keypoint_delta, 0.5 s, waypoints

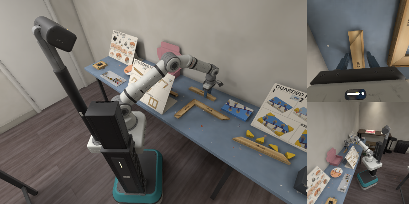R 371 871 964, 1 100 0, -70 1 -71, 54. Base. Camera 1758, -5 69 72, 100 7 0

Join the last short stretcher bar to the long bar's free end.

R498510502481500480522500521 B500500500
